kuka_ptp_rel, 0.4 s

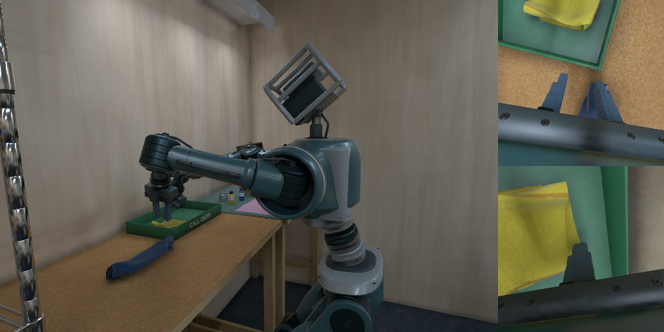R joints 92 5 -112 45 -91 55 -48, 698 -72 38, 45 2 -90, 89 3 45, 0. L joints 108 28 -113 83 -73 63 141, 560 99 105, 17 -20 -96, -98 -3 -17, 40. Torso joints 350. Base. Camera -174 912 434, 42 -89 -14, -90 -43 -2

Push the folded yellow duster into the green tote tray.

R: PTP_REL {A1 -1.95, A2 -1.54, A3 -0.26, A4 -3.19, A5 -0.41, A6 -1.09, A7 -1.11}
L: PTP_REL {A1 -0.05, A2 0.01, A3 0.01, A4 -0.07, A5 0.02, A6 0.00, A7 -0.08}
